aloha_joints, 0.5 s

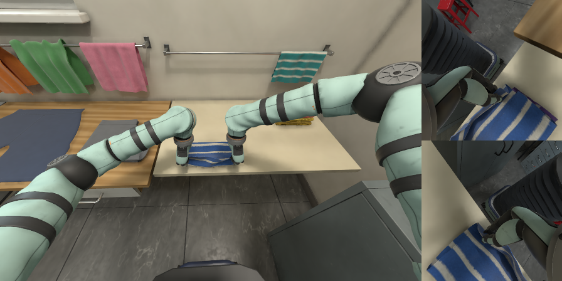R joints 115 43 -116 91 138 -71 -112, 532 -121 798, 46 7 -89, -88 -12 -46, 0, tips 13 30 106, 17 41 105, 6 41 107. L joints 76 32 -55 86 122 -130 -77, 534 76 798, 47 -7 -88, 87 -13 47, 0, tips 13 -29 106, 19 -40 105, 4 -40 105. Torso joints 161. Base. Head -3 34. Camera 206 -5 1271, 67 -4 -75, -5 -100 1
[1.331, 0.563, -0.958, 1.507, 2.132, -2.261, -1.346, 0.00, 0.013, -0.029, 0.106, 0.019, -0.040, 0.105, 0.004, -0.040, 0.105, 2.016, 0.750, -2.029, 1.591, 2.413, -1.239, -1.960, 0.00, 0.013, 0.030, 0.106, 0.017, 0.041, 0.105, 0.006, 0.041, 0.107, 0.161, 0.000, 0.000, 0.000, -0.050, 0.601]

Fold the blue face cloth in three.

[1.331, 0.563, -0.958, 1.507, 2.132, -2.260, -1.346, 0.00, 0.015, -0.054, 0.096, 0.015, -0.027, 0.099, 0.004, -0.035, 0.102, 2.016, 0.749, -2.029, 1.591, 2.413, -1.239, -1.960, 0.00, 0.015, 0.054, 0.096, 0.016, 0.027, 0.099, 0.004, 0.032, 0.102, 0.161, 0.011, 0.000, 0.000, -0.050, 0.601]
